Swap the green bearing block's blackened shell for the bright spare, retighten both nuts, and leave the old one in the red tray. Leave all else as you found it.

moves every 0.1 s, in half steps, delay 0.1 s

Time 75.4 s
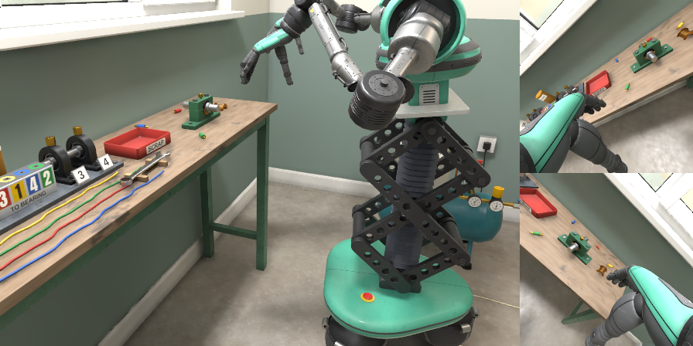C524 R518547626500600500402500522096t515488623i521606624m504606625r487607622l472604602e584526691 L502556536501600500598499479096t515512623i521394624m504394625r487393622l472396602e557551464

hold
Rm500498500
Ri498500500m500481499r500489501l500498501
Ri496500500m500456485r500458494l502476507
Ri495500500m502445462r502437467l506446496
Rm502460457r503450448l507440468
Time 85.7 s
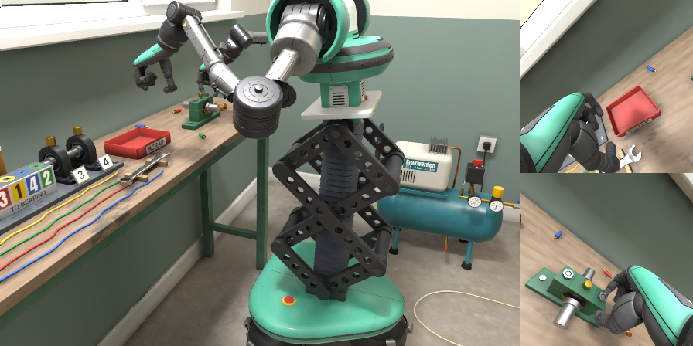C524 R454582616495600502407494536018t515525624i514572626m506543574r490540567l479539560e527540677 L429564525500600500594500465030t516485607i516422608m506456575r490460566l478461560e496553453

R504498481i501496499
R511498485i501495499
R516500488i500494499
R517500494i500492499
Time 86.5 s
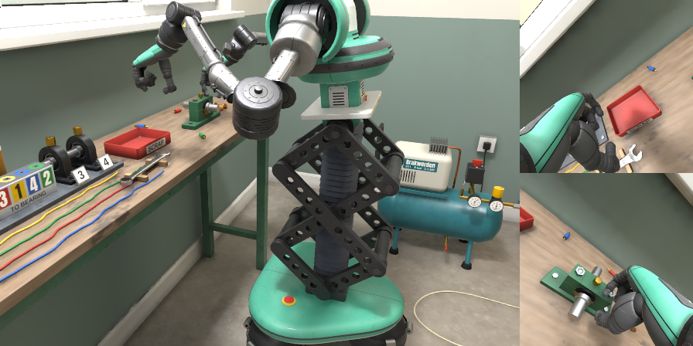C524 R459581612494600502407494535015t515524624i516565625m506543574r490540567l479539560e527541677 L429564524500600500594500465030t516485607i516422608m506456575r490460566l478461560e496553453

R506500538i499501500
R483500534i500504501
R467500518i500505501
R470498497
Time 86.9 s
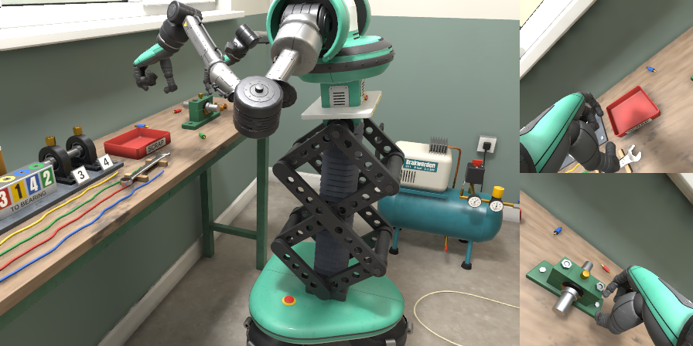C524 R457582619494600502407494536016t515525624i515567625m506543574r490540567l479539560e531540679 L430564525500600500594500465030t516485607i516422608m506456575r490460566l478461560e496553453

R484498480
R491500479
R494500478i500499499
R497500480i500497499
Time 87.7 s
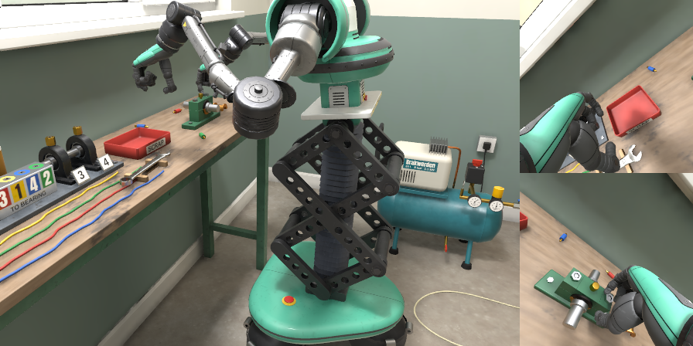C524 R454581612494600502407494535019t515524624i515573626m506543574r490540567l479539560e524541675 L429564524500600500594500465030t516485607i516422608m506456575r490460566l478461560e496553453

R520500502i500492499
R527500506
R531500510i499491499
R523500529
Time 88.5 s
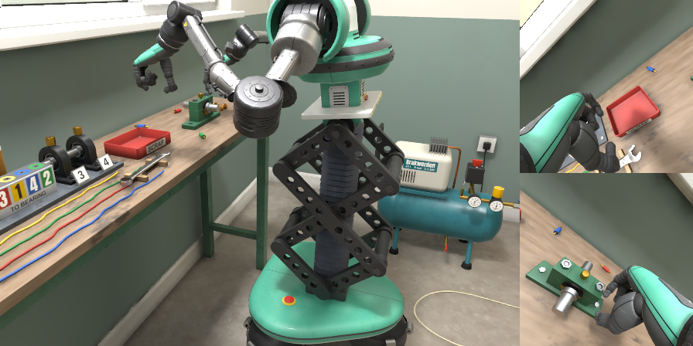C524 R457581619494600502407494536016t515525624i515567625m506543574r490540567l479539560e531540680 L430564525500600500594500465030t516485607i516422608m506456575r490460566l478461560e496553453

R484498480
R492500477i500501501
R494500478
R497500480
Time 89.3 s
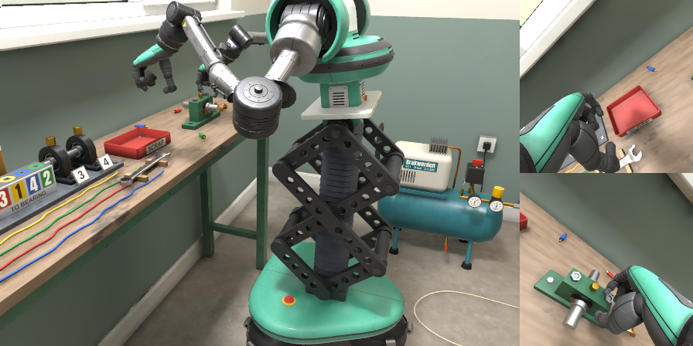C524 R454581612494600502407494535019t515524624i515573626m506543574r490540567l479539560e524541675 L429564524500600500594500465030t516485607i516422608m506456575r490460566l478461560e496553453

R519498499
R518494496i499492498e503506499
R516486493i499492498
R508480493
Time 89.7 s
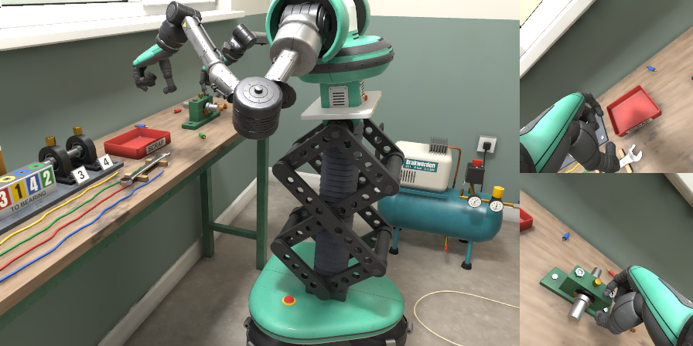C524 R457581611494600502407494535016t515524624i516567625m506543574r490540567l479539560e525541676 L429564524500600500594500465030t516485607i516422608m506456575r490460566l478461560e496553453

R497480501i500501501
R472486521i500504501
R452494540
R462498531
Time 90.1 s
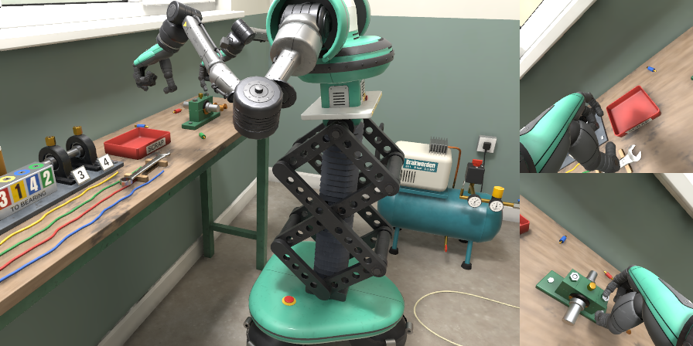C524 R454577613494600502407494536016t515525624i515568625m506543574r490540567l479539560e524540676 L429564524500600500594500465030t516485607i516422608m506456575r490460566l478461560e496553453

R486498513
hold
hold
hold
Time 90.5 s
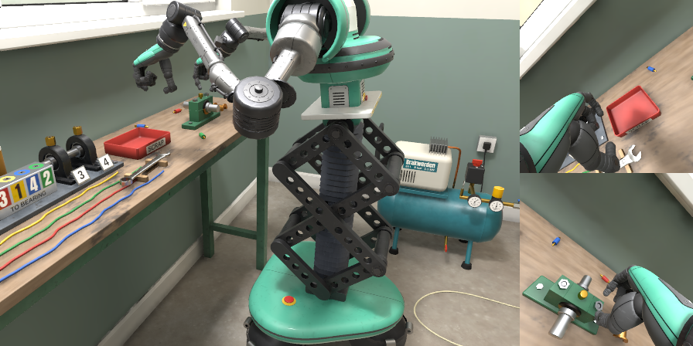C524 R451577616495600502407494535017t515525624i515569625m506543574r490540567l479539560e525539676 L429564524500600500594500465030t516485607i516422608m506456575r490460566l478461560e496553453

hold
R513502510
R525506516
R522518514
R510528503
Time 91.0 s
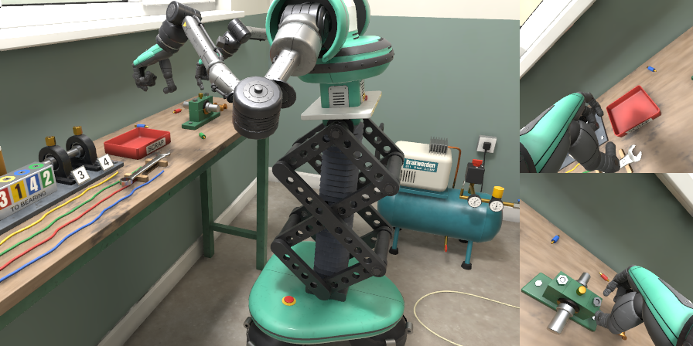C524 R453577617494600502407494536017t515525624i515569625m506543574r490540567l479539560e527539678 L429564524500600500594500465030t516485607i516422608m506456575r490460566l478461560e496553453

R503522490
R502508480
R499500477
R497498480i500497500
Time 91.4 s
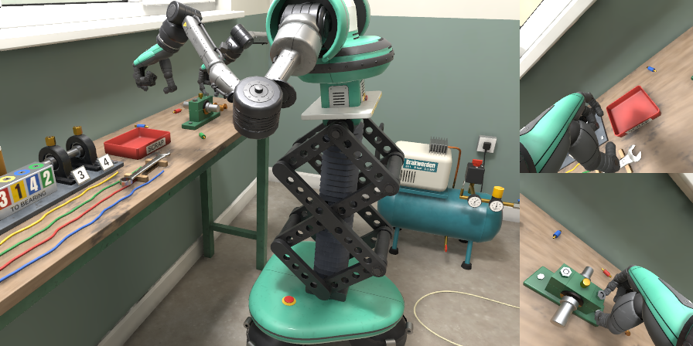C524 R454582617494600502407494536018t515525624i515572626m506543574r490540567l479539560e528541678 L429564525500600500594500465030t516485607i516422608m506456575r490460566l478461560e496553453

R499498481i500495500
R504498481i501493499
R509500484i501492499
R513500489i501490499
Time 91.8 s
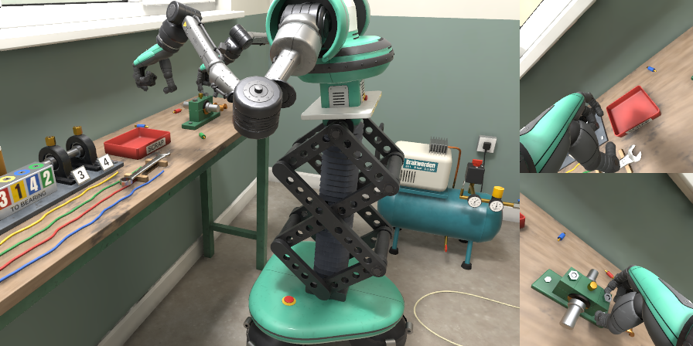C524 R454581613494600502407494536020t515524624i514575626m506543574r490540567l479539560e525541676 L429564525500600500594500465030t516485607i516422608m506456575r490460566l478461560e496553453

R518500496i501490498
R522500501i501490498
R527500506i500491498
R528498511
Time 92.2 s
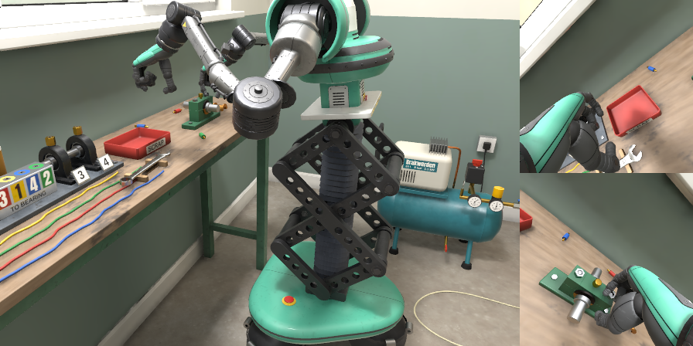C524 R457582611494600502407494535015t515524624i516566625m506543574r490540567l479539560e525542676 L429564524500600500594500465030t516485607i516422608m506456575r490460566l478461560e496553453

R519498524i499502501
R503500536i499505501
R480500532i499505501
R467500518
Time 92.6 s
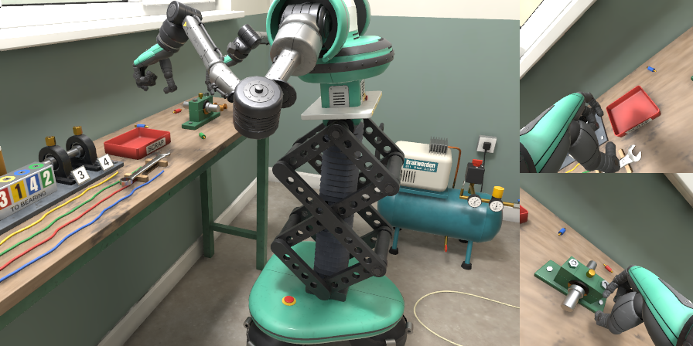C524 R460581616494600502407494535015t515525624i515566625m506543574r490540567l479539560e531541679 L429564525500600500594500465030t516485607i516422608m506456575r490460566l478461560e496553453

R471498498i500502500
R483498481
R490498476
R492500477
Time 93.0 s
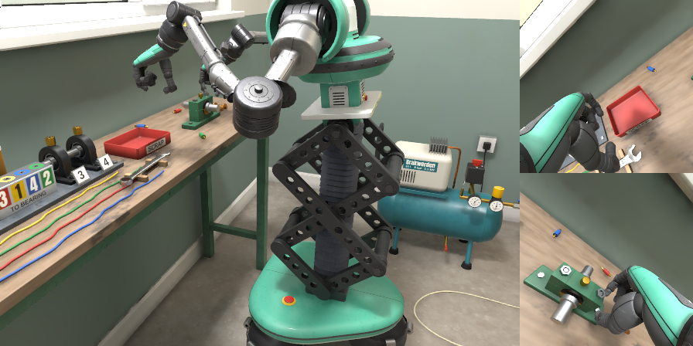C524 R455581617495600502407494536017t515525624i514571625m506543574r490540567l479539560e528540678 L429564525500600500594500465030t516485607i516422608m506456575r490460566l478461560e496553453

R497500480i501496500
R504498481i501494500
R511498485i501493499
R516500488i501492499
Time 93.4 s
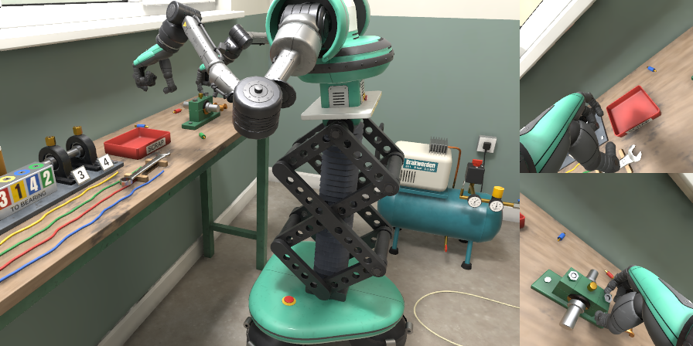C524 R454581613494600502407494536019t515525624i515574626m506543574r490540567l479539560e525541676 L429564524500600500594500465030t516485607i516422608m506456575r490460566l478461560e496553453

R519500495i500491499
R521500500i500491498
R527500506i500492498
R530500512i499496499
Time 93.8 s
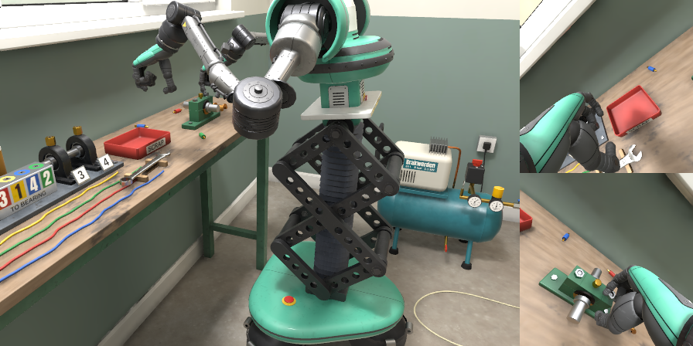C524 R456581611494600502406494535016t515524624i516568626m506543574r490540567l479539560e525541676 L429564524500600500594500465030t516485607i516422608m506456575r490460566l478461560e496553453

R520500525i499500500
R504500534i499504501
R482500531
R466498520i500503501
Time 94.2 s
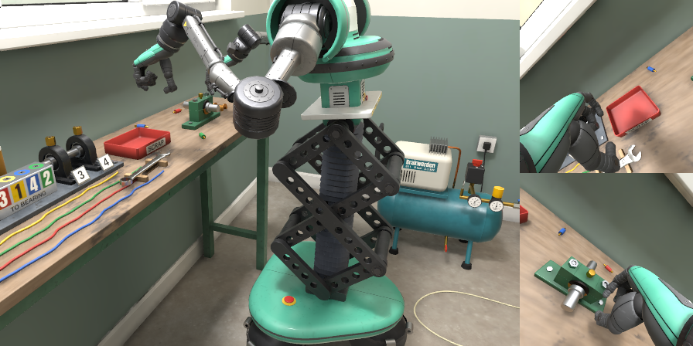C524 R460581616494600502407494535015t515525624i515566625m506543574r490540567l479539560e530540679 L429564525500600500594500465030t516485607i516422608m506456575r490460566l478461560e496553453

R470498500i500502500
R483498481
R490500476
R493500476
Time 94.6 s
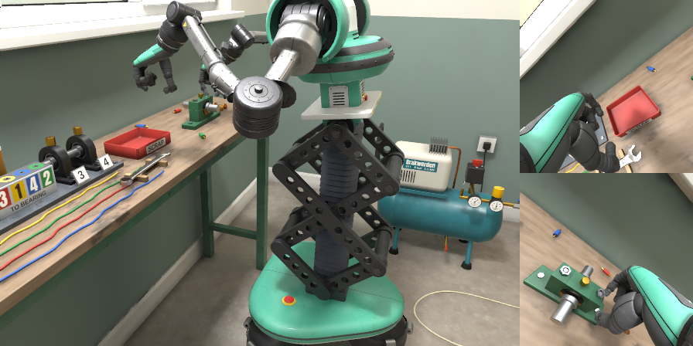C524 R454581616495600502407494536018t515525624i514572626m506543574r490540567l479539560e527540677 L429564525500600500594500465030t516485607i516422608m506456575r490460566l478461560e496553453

R500500479i501496500
R505498482i501494500
R511498485i501493499
R514500487i501492499
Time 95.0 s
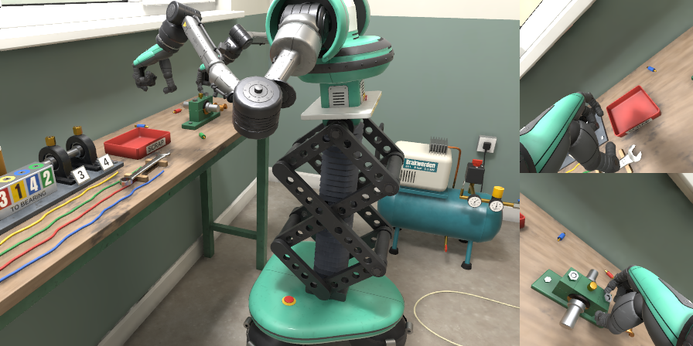C524 R454581613494600502407494536019t515525624i515574626m506543574r490540567l479539560e525541676 L429564524500600500594500465030t516485607i516422608m506456575r490460566l478461560e496553453

R517500494i501491498
R521500500i500490498
R527500506
R530500512i499495499
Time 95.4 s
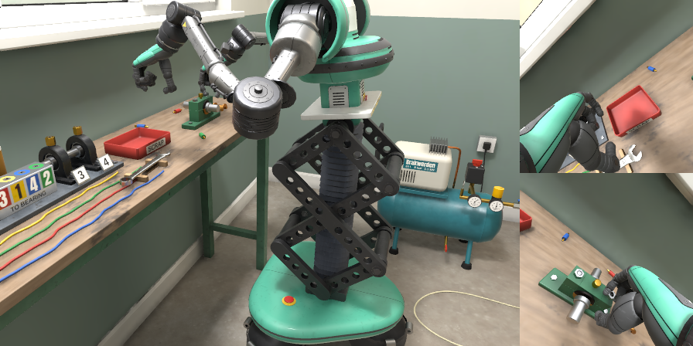C524 R456581611494600502407494535016t515524624i516568625m506543574r490540567l479539560e525541676 L429564524500600500594500465030t516485607i516422608m506456575r490460566l478461560e496553453

R520500525i499500500
R504500534i499504501
R482500531i499505501
R466500520
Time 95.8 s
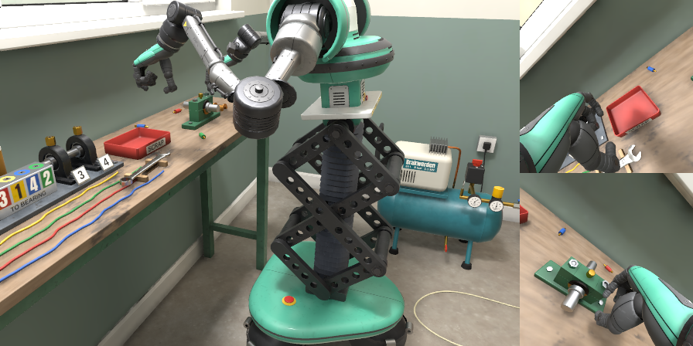C524 R460581616494600502407494535015t515525624i515565625m506543574r490540567l479539560e530540679 L429564525500600500594500465030t516485607i516422608m506456575r490460566l478461560e496553453

R471498498
R484498480i500501500
R492500477
R494500478
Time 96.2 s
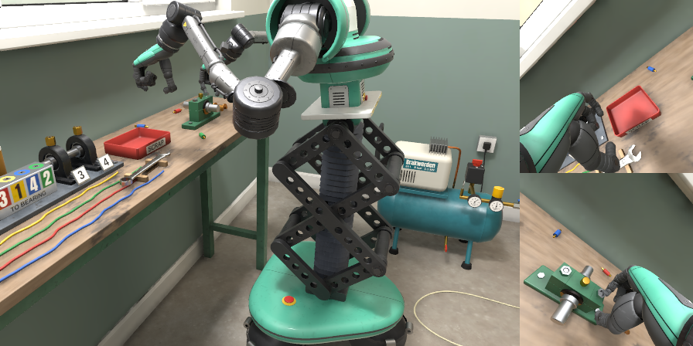C524 R455581617495600502407494536017t515525624i514571625m506543574r490540567l479539560e528540678 L429564525500600500594500465030t516485607i516422608m506456575r490460566l478461560e496553453

R497500480i501496500
R505498480i501494500
R512498484i501493499
R516500488i501492499
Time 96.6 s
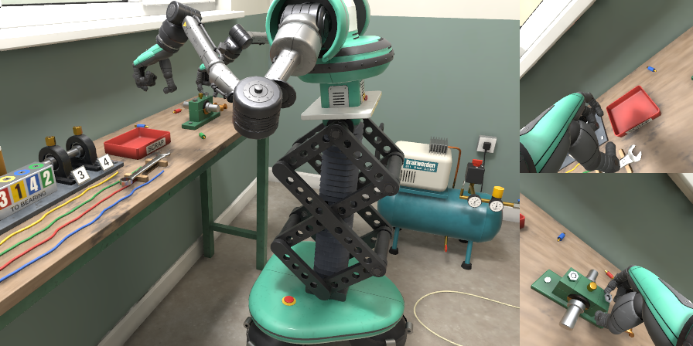C524 R454581613494600502407494536019t515525624i514574626m506543574r490540567l479539560e525541676 L429564524500600500594500465030t516485607i516422608m506456575r490460566l478461560e496553453

R519500495i501490499
R519500499i501490498
R518494496i500491498
R514486492e496506495
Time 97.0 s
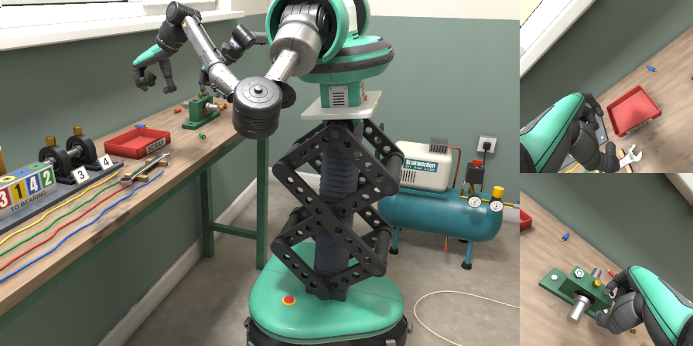C524 R456581611494600502407494535016t515524624i516567625m506543574r490540567l479539560e525541676 L429564524500600500594500465030t516485607i516422608m506456575r490460566l478461560e496553453

R508480491i499500500
R498482499i499504501
R471488523i499505501
R450494541
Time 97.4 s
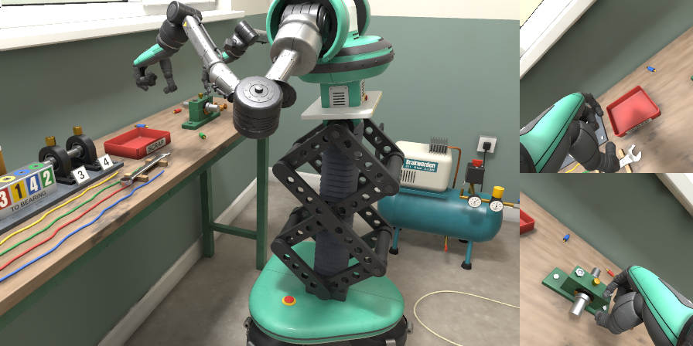C524 R458578610494600502407494535015t515525624i516565625m506543574r490540567l479539560e524541675 L429564525500600500594500465030t516485607i516422608m506456575r490460566l478461560e496553453

R461498533
hold
hold
R501498498
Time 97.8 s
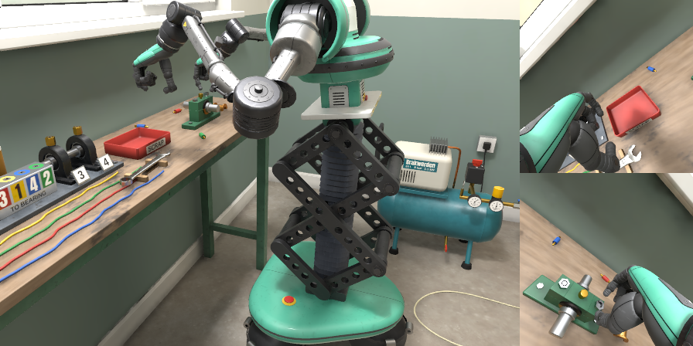C524 R451577616495600502407494536016t515525624i515569625m506543574r490540567l479539560e525539676 L429564525500600500594500465030t516485607i516422608m506456575r490460566l478461560e496553453

hold
hold
R512500511
R522504519
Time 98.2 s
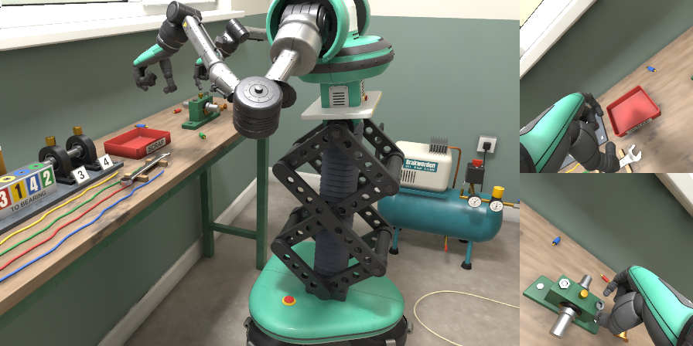C524 R451577616494600502407494535016t515525624i515569625m506543574r490540567l479539560e525539676 L429564524500600500594500465030t516485607i516422608m506456575r490460566l478461560e496553453

R519516515
R509526505
R501520489
R500508479
